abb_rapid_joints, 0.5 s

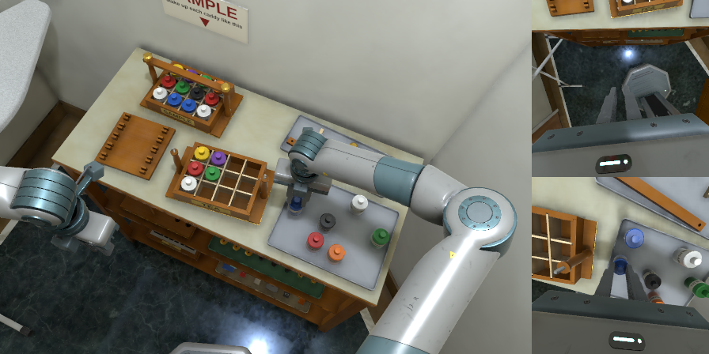R joints 106 38 -120 104 -83 68 -109, 601 -224 71, 0 0 -100, -17 -98 0, 26. L joints 111 45 -87 137 -68 91 -100, 392 180 247, 0 0 -100, -23 -97 0, 17. Torso joints 659. Base. Camera 175 -137 1087, 43 0 -90, 7 -100 3
T_ROB_R: MoveAbsJ [105.6,38.3,-119.7,104.0,-82.7,67.8,-108.9], vmax, fine, tool0;
T_ROB_R: g_MoveTo 26.0;
T_ROB_L: MoveAbsJ [110.6,44.6,-87.2,137.4,-67.6,90.8,-99.8], vmax, fine, tool0;
T_ROB_L: g_MoveTo 17.0;
Set_torso [658.8];
Set_base [0.0,0.0,0.0];

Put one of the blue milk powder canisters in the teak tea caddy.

T_ROB_R: MoveAbsJ [107.6,38.4,-118.5,104.4,-80.7,69.9,-108.9], vmax, fine, tool0;
T_ROB_R: g_MoveTo 0.0;
